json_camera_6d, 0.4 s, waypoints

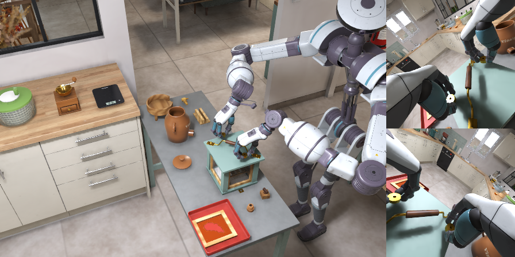R 157 24 1889, 2 75 66, -87 33 -36, 17, tips 21 40 153, 34 77 155, 8 77 154. L 253 124 1774, 0 75 66, 98 -12 13, 18, tips 22 -40 152, 34 -79 154, 9 -77 154. Base. Camera 1514, -1 -75 -66
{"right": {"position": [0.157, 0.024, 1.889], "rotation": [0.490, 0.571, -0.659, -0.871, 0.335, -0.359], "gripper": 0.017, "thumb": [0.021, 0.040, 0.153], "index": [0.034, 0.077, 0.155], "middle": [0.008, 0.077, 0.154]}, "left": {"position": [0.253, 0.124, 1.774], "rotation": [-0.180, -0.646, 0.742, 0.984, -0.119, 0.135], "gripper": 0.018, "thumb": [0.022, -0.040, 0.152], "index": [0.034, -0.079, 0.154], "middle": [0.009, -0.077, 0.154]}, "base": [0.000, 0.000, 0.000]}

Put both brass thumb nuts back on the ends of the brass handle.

{"right": {"position": [0.108, 0.040, 1.877], "rotation": [0.387, 0.612, -0.690, -0.922, 0.258, -0.289], "gripper": 0.003, "thumb": [0.024, 0.062, 0.145], "index": [0.032, 0.066, 0.151], "middle": [0.008, 0.068, 0.150]}, "left": {"position": [0.303, 0.114, 1.791], "rotation": [-0.217, -0.637, 0.740, 0.976, -0.149, 0.159], "gripper": 0.003, "thumb": [0.024, -0.059, 0.146], "index": [0.032, -0.069, 0.151], "middle": [0.008, -0.068, 0.150]}, "base": [0.000, 0.000, 0.000]}
